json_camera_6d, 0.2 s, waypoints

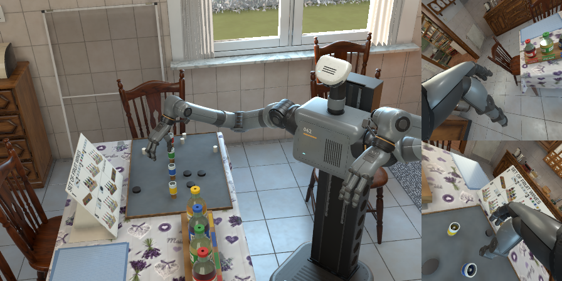R -217 55 2052, 4 85 53, -77 37 -53, 69, tips 17 4 123, 27 89 125, 6 89 125, -13 41 66. L 429 142 1367, 3 85 53, 78 -35 52, 96, tips 17 13 122, 29 -106 123, 6 -107 125, -18 -107 121. Base. Camera 1321, -4 -85 -53
{"right": {"position": [-0.217, 0.055, 2.052], "rotation": [0.642, 0.378, -0.667, -0.765, 0.367, -0.529], "gripper": 0.069, "thumb": [0.017, 0.004, 0.123], "index": [0.027, 0.089, 0.125], "middle": [0.006, 0.089, 0.125], "ring": [-0.013, 0.041, 0.066]}, "left": {"position": [0.429, 0.142, 1.367], "rotation": [-0.623, -0.396, 0.675, 0.782, -0.348, 0.517], "gripper": 0.096, "thumb": [0.017, 0.013, 0.122], "index": [0.029, -0.106, 0.123], "middle": [0.006, -0.107, 0.125], "ring": [-0.018, -0.107, 0.121]}, "base": [0.000, 0.000, 0.000]}

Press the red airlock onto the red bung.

{"right": {"position": [-0.219, 0.040, 2.110], "rotation": [0.515, 0.434, -0.740, -0.856, 0.310, -0.414], "gripper": 0.069, "thumb": [0.017, 0.003, 0.123], "index": [0.027, 0.090, 0.124], "middle": [0.006, 0.089, 0.125], "ring": [-0.013, 0.041, 0.067]}, "left": {"position": [0.429, 0.142, 1.367], "rotation": [-0.623, -0.395, 0.675, 0.782, -0.348, 0.517], "gripper": 0.096, "thumb": [0.017, 0.013, 0.122], "index": [0.029, -0.106, 0.123], "middle": [0.006, -0.107, 0.125], "ring": [-0.018, -0.107, 0.121]}, "base": [0.000, 0.000, 0.000]}
